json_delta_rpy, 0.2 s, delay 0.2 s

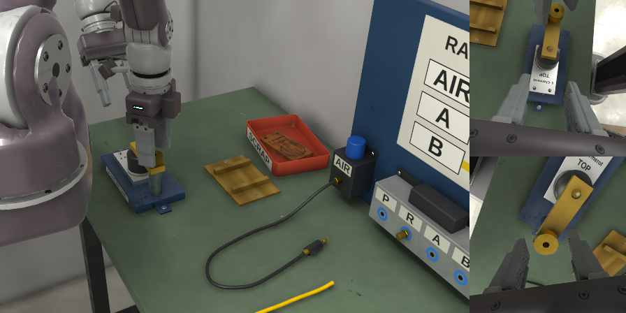R 294 117 888, 0 -1 -100, 70 72 -1, 52. L 280 269 923, 4 -62 -79, -100 -8 0, 45. Base. Camera 44 -677 1424, 38 74 -55, 90 -44 3

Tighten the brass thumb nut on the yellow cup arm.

{"right": {"position": {"x": 7.4, "y": -26.7, "z": 19.8}}}
